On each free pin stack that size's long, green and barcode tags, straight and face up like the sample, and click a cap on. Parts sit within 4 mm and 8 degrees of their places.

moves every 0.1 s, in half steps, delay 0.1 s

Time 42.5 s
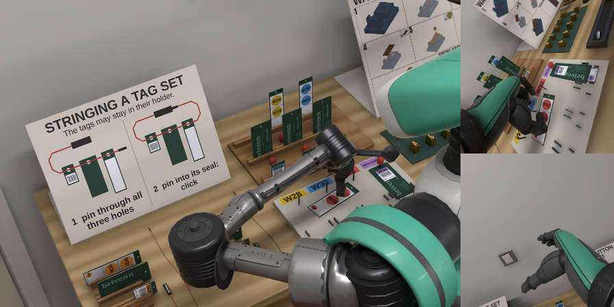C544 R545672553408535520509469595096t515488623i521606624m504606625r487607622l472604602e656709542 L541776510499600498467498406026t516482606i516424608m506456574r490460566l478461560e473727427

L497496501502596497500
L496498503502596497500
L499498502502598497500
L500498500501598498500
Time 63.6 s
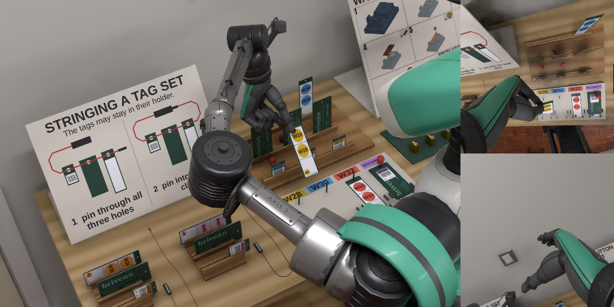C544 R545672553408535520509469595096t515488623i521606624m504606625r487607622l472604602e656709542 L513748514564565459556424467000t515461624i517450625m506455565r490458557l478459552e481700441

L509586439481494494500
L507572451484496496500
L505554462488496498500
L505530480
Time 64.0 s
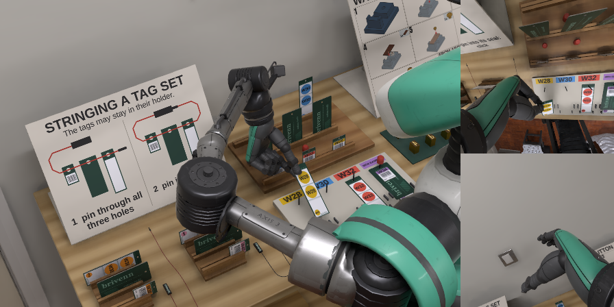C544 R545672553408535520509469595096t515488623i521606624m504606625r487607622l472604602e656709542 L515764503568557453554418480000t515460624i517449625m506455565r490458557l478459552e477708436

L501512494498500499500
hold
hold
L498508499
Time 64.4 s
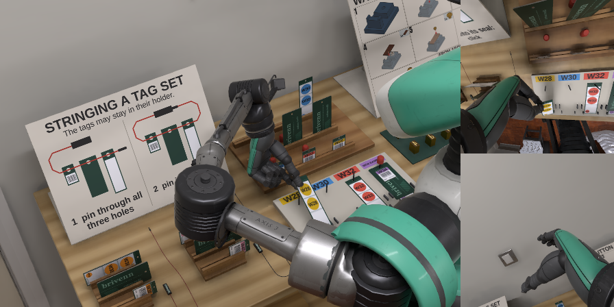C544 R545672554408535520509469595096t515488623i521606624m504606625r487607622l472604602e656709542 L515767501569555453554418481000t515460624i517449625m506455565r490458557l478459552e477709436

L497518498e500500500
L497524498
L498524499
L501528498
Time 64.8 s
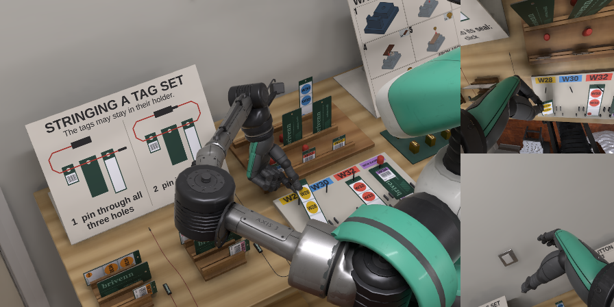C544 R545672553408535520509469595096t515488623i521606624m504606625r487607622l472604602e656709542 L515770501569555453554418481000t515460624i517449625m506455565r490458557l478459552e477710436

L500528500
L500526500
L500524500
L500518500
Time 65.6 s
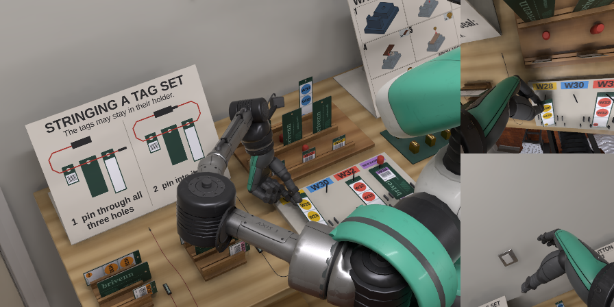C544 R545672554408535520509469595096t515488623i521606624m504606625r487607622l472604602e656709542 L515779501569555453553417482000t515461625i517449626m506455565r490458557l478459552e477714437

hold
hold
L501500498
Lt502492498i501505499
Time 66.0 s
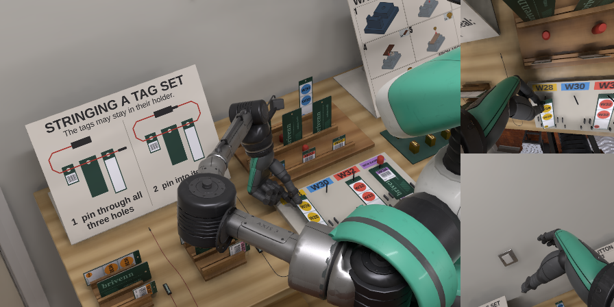C544 R545672554408535520509469595096t515488623i521606624m504606625r487607622l472604602e656709542 L515780501569555453553417482000t515461625i517449626m506455565r490458557l478459552e477714437

Lt500497499i500502499
Lt500501500i500499500
Lt500502500i500499500
Lt500503500i500498500
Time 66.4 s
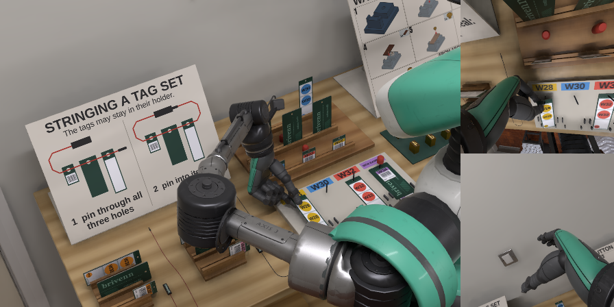C544 R545672554408535520509469595096t515488623i521606624m504606625r487607622l472604602e656709542 L515780501569555453553418481000t515462625i516447626m506455565r490458557l478459552e477714437

Lt500503500
Lt500505500i499493500m500500502r500500501l500501501
Li499493500m500501505r500501502l500501504
Lm500500504r500501506
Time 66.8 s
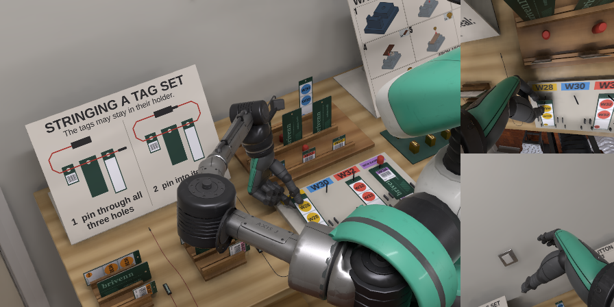C544 R545672554408535520509469595096t515488623i521606624m504606625r487607622l472604602e656709542 L515780501569555453554418481003t515467625i516442626m506456567r490458558l478459553e477714437

Lm500501506
Lm500501504l500500502
L492498498m500501504r500500502
L485496494r500500502l500500502
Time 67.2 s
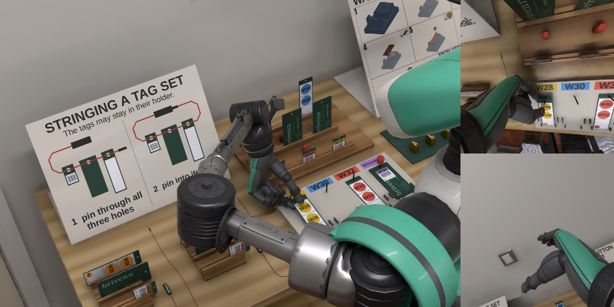C544 R545672554408535520509469595096t515488623i521606624m504606625r487607622l472604602e656709542 L514780501569555453554418481005t515468625i516439626m507457573r490459563l478460557e477714437

L483492493
L487486495r500501502l501501502
L491468495
L497452496502502501500t500502500i499498500
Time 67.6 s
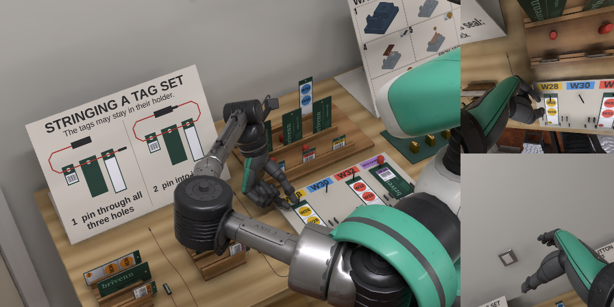C544 R545672554408535520509469595096t515488623i521606624m504606625r487607622l472604602e656709542 L511777499569555453554418481005t515468625i516439626m507457574r490460566l479461559e476713435

L503438511510504503500e498464495
L507430529519506506500i500498500e503458499
L508422543527510508500e506456501
L508416551534512510500
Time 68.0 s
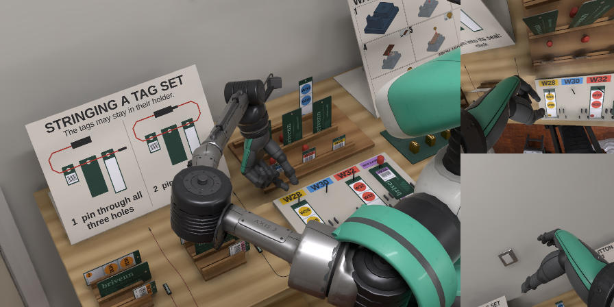C544 R545672554408535520509469595096t515488623i521606624m504606625r487607622l472604602e656709542 L512763505564564457556423469007t515470625i515437626m507457574r490460566l479461559e476705434

L512422557535512511500
L512432564535512511500
L511446575535512508500
L511460584535510508500
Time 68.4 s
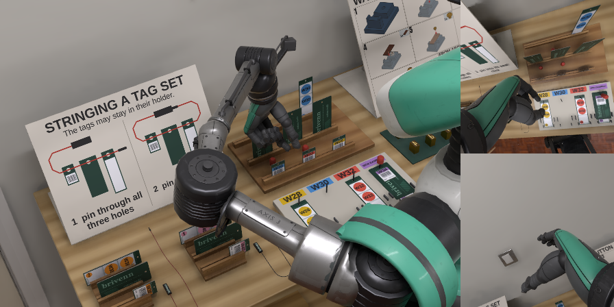C544 R545672553408535520509469595096t515488623i521606624m504606625r487607622l472604602e656709541 L514749518555577470557438446008t515470625i516437626m507457574r490460566l479461559e479699437

L510478593535510511500
L513490599537512512500e529494539
L513498604537512512500
L512500605538510510500
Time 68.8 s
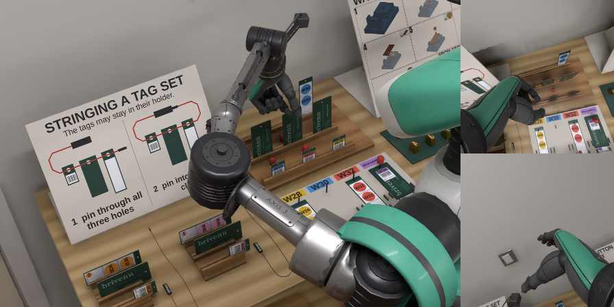C544 R545672553408535520509469595096t515488623i521606624m504606625r487607622l472604602e656709542 L516746539547587486555458428008t515470625i516437626m507457574r490460566l479461559e485698445

L512502605536510509500
L512502605536510509500
L512506605537510512500
L512514601535510511500
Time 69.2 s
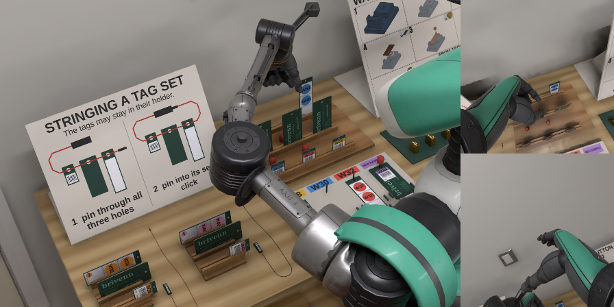C544 R545672553408535520509469595096t515488623i521606624m504606625r487607622l472604602e656709542 L518746562540591505551482416008t515470625i516437626m507457574r490460566l479461559e493703455

L509530574526506507500e537524532
L504542541516502504500
L500532516
L498516503504500500500
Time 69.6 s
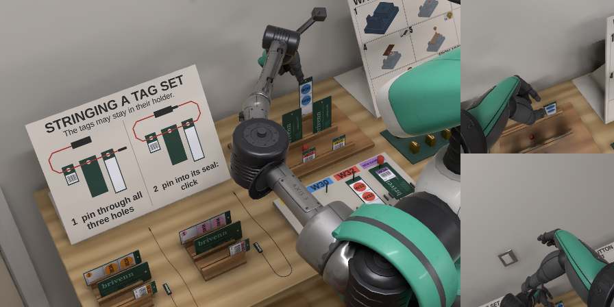C544 R545672554408535520509470595096t515488623i521606624m504606625r487607622l472604602e656709542 L519753573537592514548494413008t515470625i516437626m507457574r490460566l479461559e499708460

hold
hold
L506514501
L511528504501500498500t500496500i500503500
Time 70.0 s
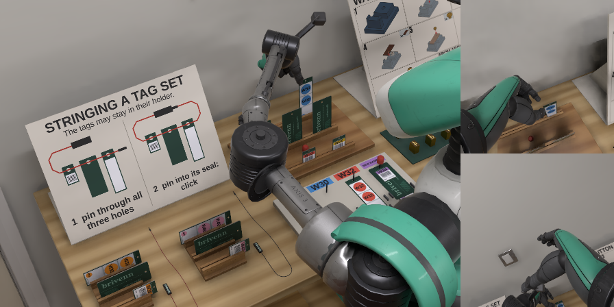C544 R545672553408535520509469595096t515488623i521606624m504606625r487607622l472604602e656709542 L519754573537592515548495413008t515470625i516437626m507457574r490460566l479461559e499708460

L513534505t500493500i500506500
L511528504
L506516501t500494500i501506500
Lt500494500i501506500
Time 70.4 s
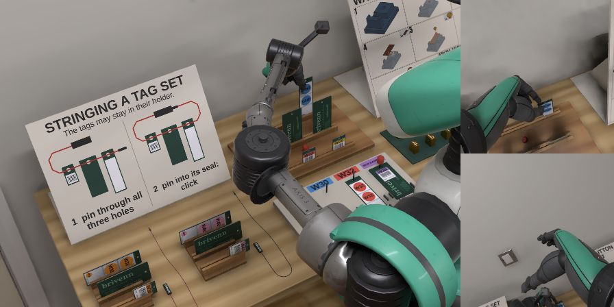C544 R545672554408535520509470595096t515488623i521606624m504606625r487607622l472604602e656709542 L522760574538591516548495413000t515463625i516443626m507457574r490460566l479461559e500711461

Lt500494500i501506500
Lt501496499i501504499
Lt501493497i501507497m500500498r500499498l500500498
Lt501492496i501506497m500500497r500500497
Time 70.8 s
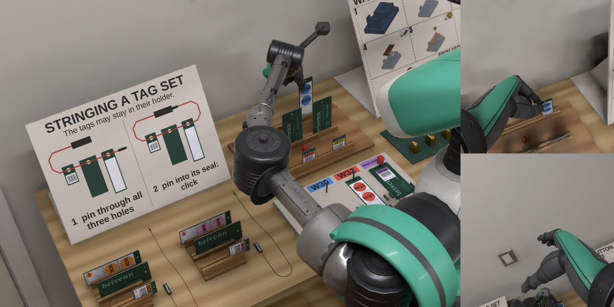C544 R545672553408535520509469595096t515488623i521606624m504606625r487607622l472604602e656709542 L521760574538591516548495413000t515461625i517449625m507457573r490460566l479461559e500711461

Lt501488497i501507498m500500497l501500497
Li501505498m500500497r500500497
Lm500500497r500500497l501499498
Li501508498m500500497l500500498
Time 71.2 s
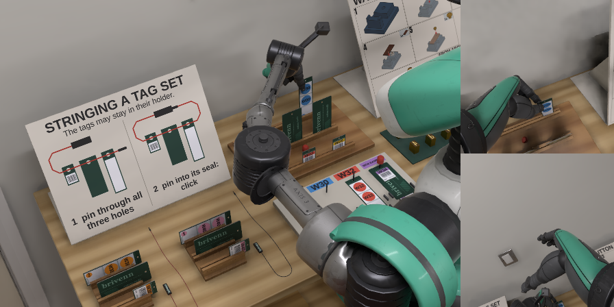C544 R545672553408535520509469595096t515488623i521606624m504606625r487607622l472604602e656709542 L522760574538591516548495413000t515459625i517448626m507457569r491460562l479460556e500711461

L500482500i501509497m500500497r500500497l500500498
L497448501498500499500
L490418497494498499500m500499497l500499498
L483402486489496496500r499499499
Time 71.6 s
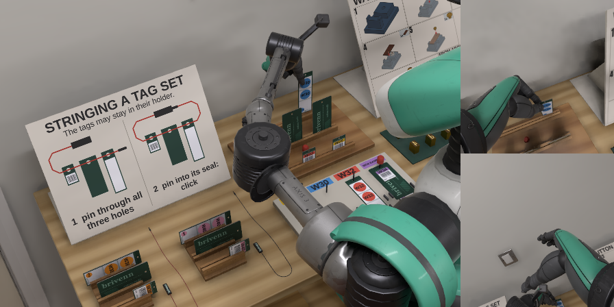C544 R545672554408535520509470595096t515488623i521606624m504606625r487607622l472604602e656709542 L521751574538591514549493413000t515459625i517449625m507456566r491460559l479460553e500708461

L475400475481494494500
L471404466474492493500
L479424456470492492500i501507498r500499499l500499499
L494456444466490490500
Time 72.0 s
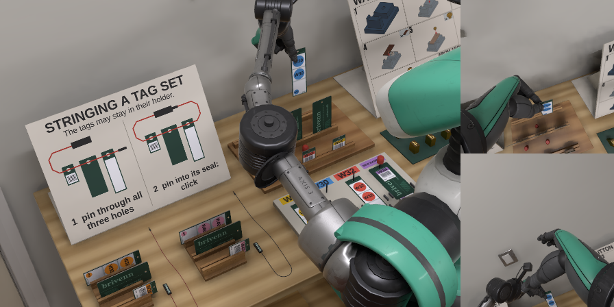C544 R545672553408535520509469595096t515488623i521606624m504606625r487607622l472604602e656709542 L516731567543590502553477418000t515460625i517449625m507456565r490459558l479459552e504699462

L511488435464488491500
L517510429464488491500
L522520428464490491500e481494485
L522526428465490489500
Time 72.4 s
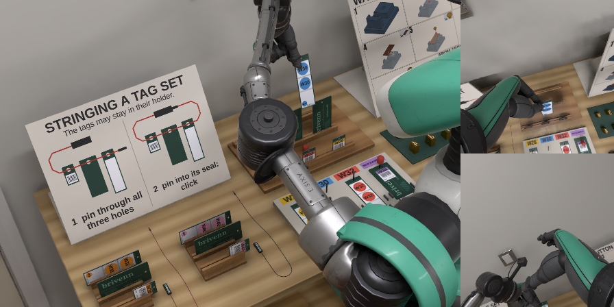C544 R545672554408535520509470595096t515488623i521606624m504606625r487607622l472604602e656709542 L519731552549585484557454431000t515459625i517448626m507456565r490459558l478458552e501696459

L525530427462488490500
L524536424462488490500
L523544421462488490500
L522554419463490488500e467524477
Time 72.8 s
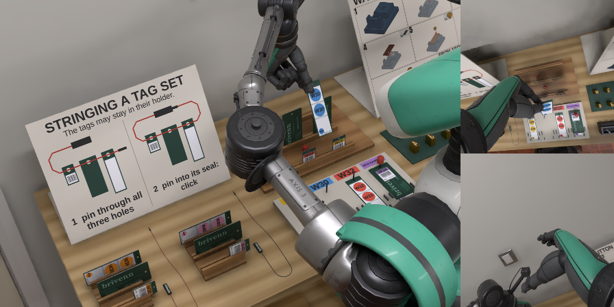C544 R545672554408535520509470595096t515488623i521606624m504606625r487607622l472604602e656709542 L525738536557575468558435450000t515459625i517448626m507456565r490459558l478458552e495699456

L518566418465490489500
L515576419468490491500
L514584425472492493500
L511590431476494494500
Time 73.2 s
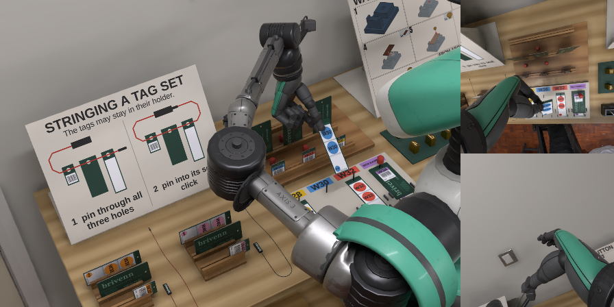C544 R545672553408535520509469595096t515488623i521606624m504606625r487607622l472604602e656709542 L529752520565563457556423470000t515459625i517448626m507456565r490459558l478458552e488706451

L507584442481494494500e474540476
L505568455484494496500e484530484
L503544470490498497500e490520490
L503520486
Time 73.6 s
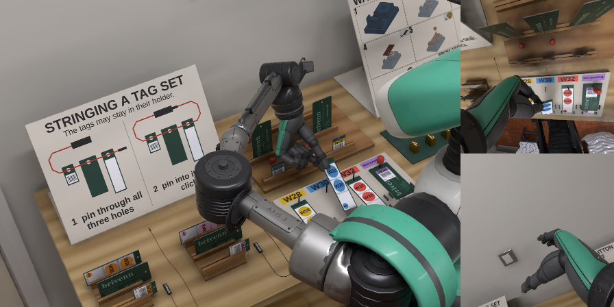C544 R545672553408535520509469595096t515488623i521606624m504606625r487607622l472604602e656709542 L530766510568556453554418481000t515459625i517448626m507456565r490459558l478458552e484713447

hold
hold
hold
L499510497500498500500
L498522495500496500500
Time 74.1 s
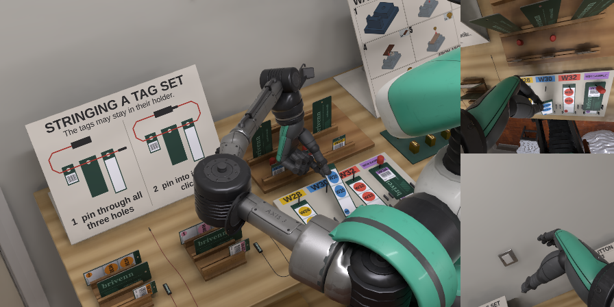C544 R545672554408535520509469595096t515488623i521606624m504606625r487607622l472604602e656709542 L530767509568556453554418481000t515459625i517448626m507456565r490459558l478458552e483714446

L499530497
L500532500
L500532500
L501530498
